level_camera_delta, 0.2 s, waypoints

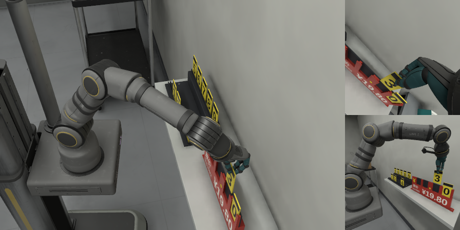R 164 832 603, -5 100 0, 96 5 26, 0, tips 13 32 105, 17 45 105, 4 44 104. Base. Camera 1057, 0 72 70, 100 0 0

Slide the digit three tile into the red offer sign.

R500511500500499500501t500509497i501496498m500497499 B501500500
